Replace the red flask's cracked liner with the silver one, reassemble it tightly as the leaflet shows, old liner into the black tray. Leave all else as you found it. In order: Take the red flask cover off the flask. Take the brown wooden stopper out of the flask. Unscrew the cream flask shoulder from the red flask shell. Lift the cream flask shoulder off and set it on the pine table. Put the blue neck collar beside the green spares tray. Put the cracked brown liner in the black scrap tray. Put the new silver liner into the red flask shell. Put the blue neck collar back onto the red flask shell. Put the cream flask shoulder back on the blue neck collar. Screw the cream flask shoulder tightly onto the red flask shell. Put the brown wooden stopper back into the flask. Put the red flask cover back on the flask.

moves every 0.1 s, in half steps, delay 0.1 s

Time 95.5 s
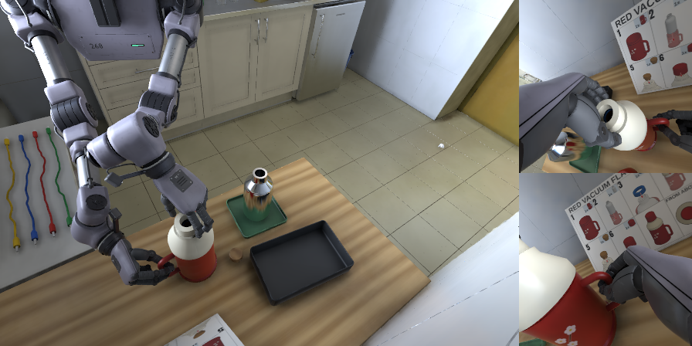C548 R455675321589542516517500401000t515545623i521552625m505548624r488543556l472540551e377629408 L469640334500600501419499559069t515495624i524411625m505411625r489460566l473462559e433626419

L502500499500598500500
L500500500500600500500
L500500500500600500500
L500500500501598502500t500498500i500501500m500501500
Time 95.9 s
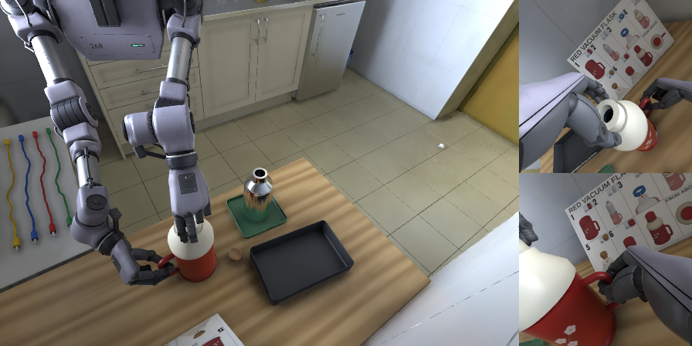C548 R455675321589542516517500401000t515545623i521552625m505548624r488543556l472540551e377629408 L469640334501600500489500599069t515495624i524411625m505411625r489460566l473462559e444633422

L500498500501586502500t500495500i500504500m500505500
L502498499501566502500t500491500i499508500m500508500
L500500500501540502500t500489500i499510500m500511500
Lt500498500i500501500m500501500
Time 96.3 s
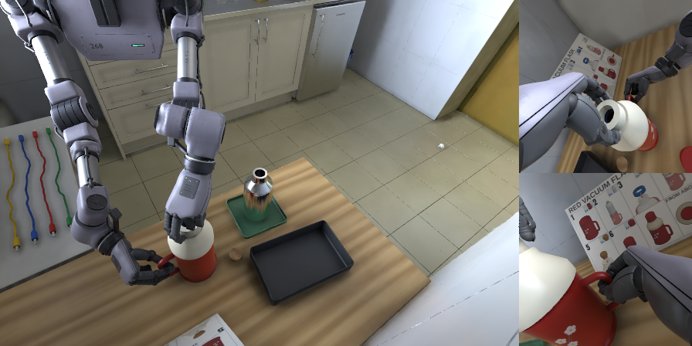C548 R456674321589542516517500401000t515545623i521552625m505548624r488543556l472540551e377629408 L469640334502600500537500593057t515489624i524417626m505417625r489460566l473462559e454630421

Lt500491499i500503499m500503499r500499499l500500499
L500500500501496502500t501482497i500507499m500507498r500500497l500500497
L500500500501478502500t502474496i499512499m500512498
L499500498500454500500t502476496m500511498r500500497
